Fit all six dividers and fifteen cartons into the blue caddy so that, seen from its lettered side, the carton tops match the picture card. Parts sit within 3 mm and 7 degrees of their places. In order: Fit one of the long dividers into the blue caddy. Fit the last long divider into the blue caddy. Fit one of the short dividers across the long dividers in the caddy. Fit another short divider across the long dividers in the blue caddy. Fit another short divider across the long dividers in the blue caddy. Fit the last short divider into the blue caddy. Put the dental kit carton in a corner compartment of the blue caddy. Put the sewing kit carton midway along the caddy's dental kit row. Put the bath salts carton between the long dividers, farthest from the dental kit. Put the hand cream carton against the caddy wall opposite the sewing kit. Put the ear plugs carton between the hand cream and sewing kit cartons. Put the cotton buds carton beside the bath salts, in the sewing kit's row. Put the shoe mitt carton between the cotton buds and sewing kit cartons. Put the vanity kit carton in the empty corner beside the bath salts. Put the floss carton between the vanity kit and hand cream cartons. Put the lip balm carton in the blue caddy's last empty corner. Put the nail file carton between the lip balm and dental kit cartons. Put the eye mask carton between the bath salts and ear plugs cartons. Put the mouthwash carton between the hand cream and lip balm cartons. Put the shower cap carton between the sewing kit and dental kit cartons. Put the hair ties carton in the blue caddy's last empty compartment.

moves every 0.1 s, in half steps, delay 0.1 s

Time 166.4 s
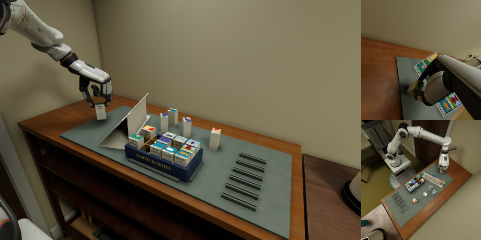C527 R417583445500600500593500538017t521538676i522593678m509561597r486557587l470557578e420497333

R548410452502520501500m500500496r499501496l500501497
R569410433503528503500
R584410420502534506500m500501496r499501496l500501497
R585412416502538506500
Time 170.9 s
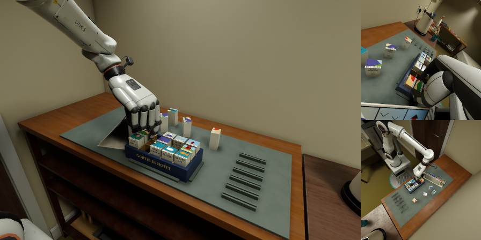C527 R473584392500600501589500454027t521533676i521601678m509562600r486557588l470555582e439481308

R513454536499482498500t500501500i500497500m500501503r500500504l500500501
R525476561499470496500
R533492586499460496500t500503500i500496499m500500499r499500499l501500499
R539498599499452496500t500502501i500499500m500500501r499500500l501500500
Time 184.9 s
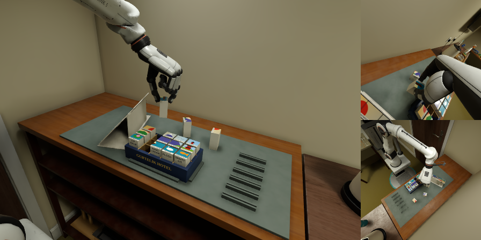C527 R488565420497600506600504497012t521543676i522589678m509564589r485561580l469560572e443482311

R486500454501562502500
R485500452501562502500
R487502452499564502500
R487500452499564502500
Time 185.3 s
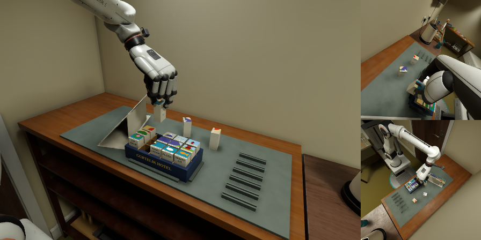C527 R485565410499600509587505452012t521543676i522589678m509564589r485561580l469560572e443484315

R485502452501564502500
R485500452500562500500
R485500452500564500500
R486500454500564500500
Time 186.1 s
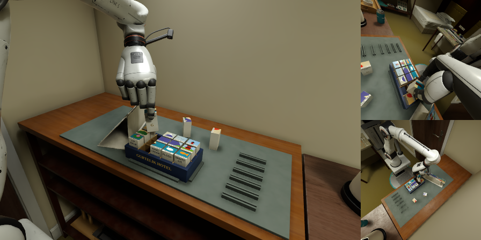C527 R480565391510599510511509401012t521543676i522589678m509564589r485561580l469560572e446485316

R486500454500562500500
R487500458500556500500
R491498469500542500500
R494500481500526500500
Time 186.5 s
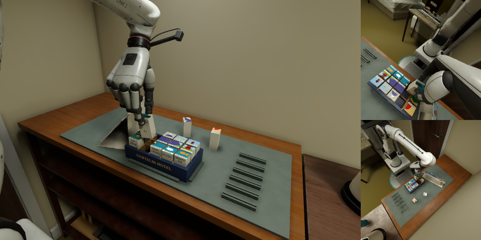C527 R477565381515599506466511407012t521543676i522589678m509564589r485561580l469560572e448483312

R497500489500512500500
hold
R501498498499500502500
hold
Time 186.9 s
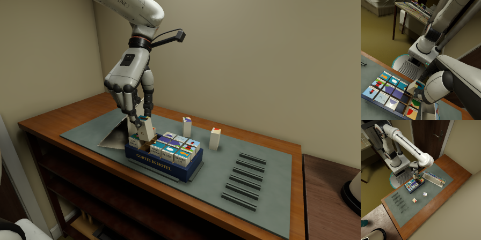C527 R476566379516599505455512411012t521543676i522589678m509564589r485561580l469560572e448482310

hold
R501514498500502500500
R501528496
R501534496500502500500
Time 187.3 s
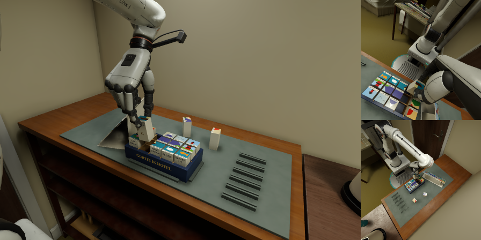C527 R476566379515599504455511411012t521543676i522589678m509564589r485561580l469560572e448482311

R499528498
R501520498
R501514498
R497508497
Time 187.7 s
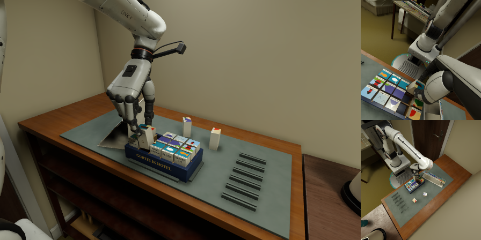C527 R476573379515599503454510412012t521543676i522589678m509564589r485561580l469560572e449483312

R495504497501500502500
R504508499499500509500
R515518502495500518500
R520530502494500521500
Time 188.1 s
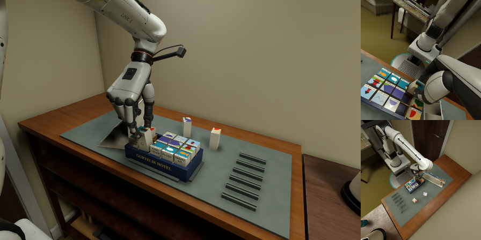C527 R476575379512599503453509412012t521543676i522589678m509564589r485561580l469560572e449484313

R518538503495500516500
R511538501497500509500
R504530499t502507498i501493498
R499516498t500502499i500498499
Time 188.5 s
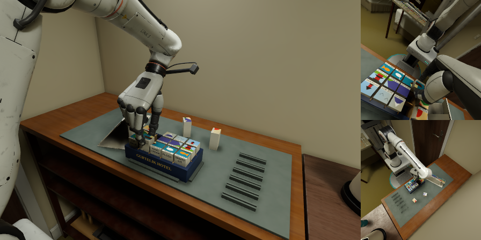C527 R479583379500600499453499412012t521543676i522589678m509564589r485561580l469560572e455488321

R499506496t500499500i500501500
Ri500501500
Rt500498500i500502500
Rt500498500i500502500
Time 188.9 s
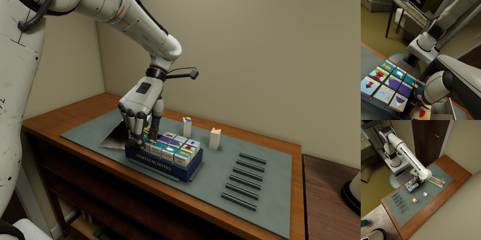C527 R479586379500600499453499412014t521542676i522591678m509564589r485561580l469560572e455488321

Rt500494500i500506500m500499502r500499502l500499502
Rt500496500m500501505r500500505l500500504
Rm500498509r500498505l500498505
Rm500500508r500497509l501497508
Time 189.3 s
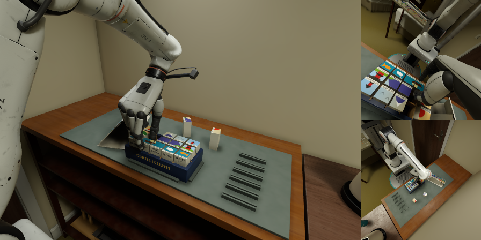C527 R479586379500600499453499412022t521537676i522596678m509563591r485560582l468559574e455488321

R499486498i499499500m500498510l501498505
R501470498500498500500i499499500r500501505l501500504
R509454501500492500500r500500503l501500502
R519452507500484500500m499500503r500500503
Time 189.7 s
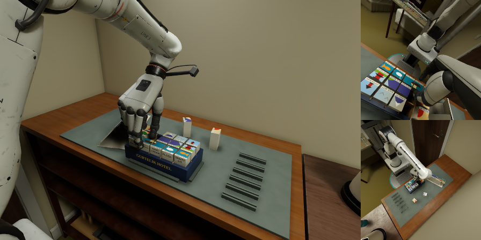C527 R479583379500600499453499412022t521536676i521597678m509562603r486558590l469557581e455488320

R538466514500470500500l500499502
R556486520500454500500r500499502l500499502
R568498525498444499500l501499501
R571500528499440498500l501499501
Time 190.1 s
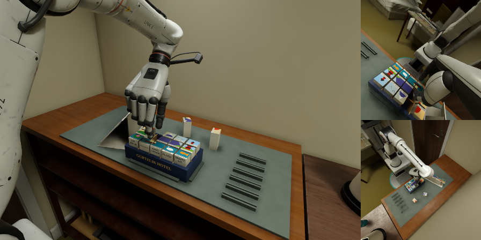C527 R486576382499600500474499403022t521536676i521597678m509561605r486557593l469556584e455489322

R574500530499438498500
R576500529501438498500
R576500529501436498500
R573498528503438497500
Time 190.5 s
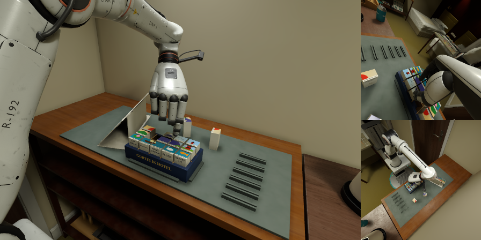C527 R502576389499600499519499402022t521536676i521597678m509561605r486557594l470555585e456492327

R574498530503438497500i501500500
R574498530503438497500
R576496529503436497500t500499500
R575498527503436497500
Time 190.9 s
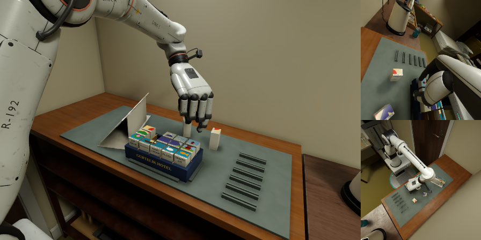C527 R516576395499600499556499417022t521536676i522598678m509561605r486557594l470555585e457491326

R568506525503442497500
R564512524503446497500
R547514517504460499500i499499499
R531512512504476499500
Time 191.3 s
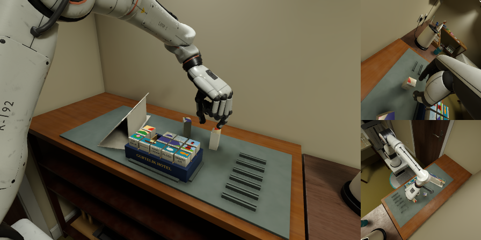C527 R533578402500600498589500455023t521536676i522598678m508561605r486557594l470555585e459490322

R514508504503488497500
hold
hold
R501508498
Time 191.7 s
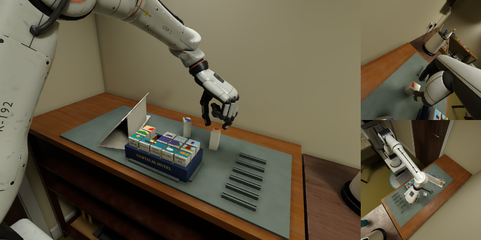C527 R537579403500600499594500466022t521536676i522597678m508562606r486557594l470555585e460489321

R501518498
R501528498
R502530499t500502500
R499524498t501501500
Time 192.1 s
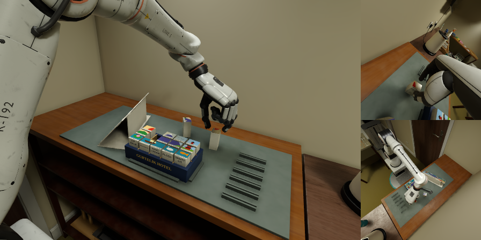C527 R537583403501600500594499466022t521536676i522597678m508562606r486557594l470555585e460490322

R499514498t501504499i501496499m500500497r500501497l501501498
Rt500503500i500497500m500501500r500501500l501500500
Ri500492501m500500501
Rm500500502r500500501l500500501
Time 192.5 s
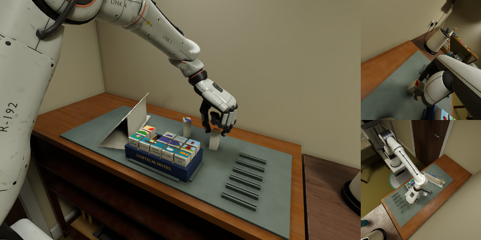C527 R538587404501600500594499466018t522539676i522594677m509562604r486557593l470556583e461491323

Rt500502500i500497500
Rt500503501i500498500
Rt500499500i500498499
Rt500502500i500494499m500500498r500500499l500500499
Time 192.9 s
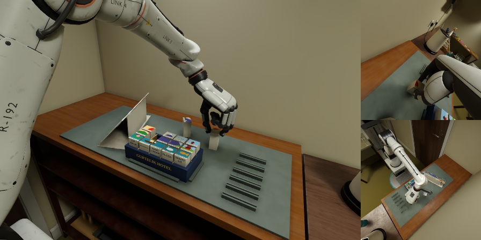C527 R538587403501600500594499466014t521540676i522590678m509562606r486557594l470556584e461491322

Rt501506498i501490497m500499495r500500496l501500496
Rt501510498i501490498
R499496498m500500495r500500496l501501496
R499486498t501510498i501491498m500500495r500500496l501501496
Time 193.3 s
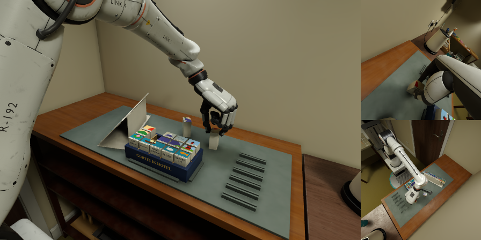C527 R538587403501600500594499466013t521540676i522587678m509561602r486557591l470556581e461491322

R498470499r500500496
R491446497502494499500m500500496r500501496l500501497
R482426495502484499500t501509498i501492498m500500496r500501496l500501497
R464420492502470501500m500500496r500501496l500501497
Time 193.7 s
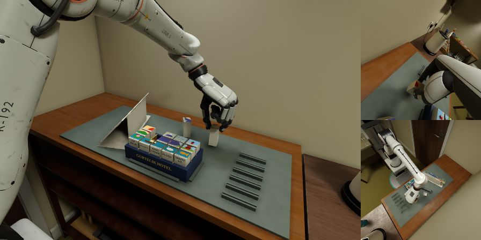C527 R537583403501600500594499466013t521540677i522586678m509561597r486557587l470557578e459489320

R447428491503456503500t501508498i501493498m500500496r500501496l500501497
R436448488504446505500m500501496l500501497
R431472487506442505500t501507498i501493498r499502498l500501498
R431488486506440506500t500507498m500502497r499502498l500501499
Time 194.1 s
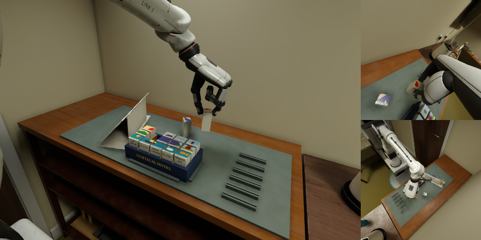C527 R526566402499600502600501498013t522540676i522587678m509562592r486558581l469559573e451481305

R431496486504440507500t501508498
R431498487504440507500t501509498i501492498r500502499
R431498487504440507500t501510498i501491497
R433498487502442508500
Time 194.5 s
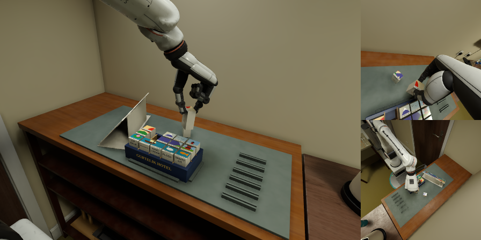C527 R512565400494600502593504537014t521540676i522587678m509564589r486560580l469559572e444476289

R432498489501442510500
R434498491501442510500
R441498491500448508500
R458500494500462506500
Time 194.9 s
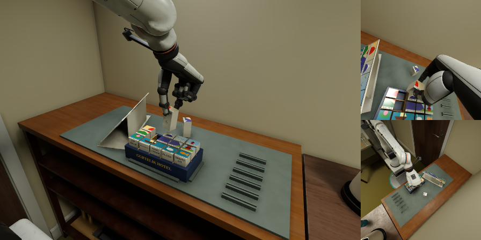C527 R495565397489599498563509577014t521541676i522587678m509564589r486561580l469560572e440476280

R474500496502476506500
R489500497502488506500
R498500499
hold
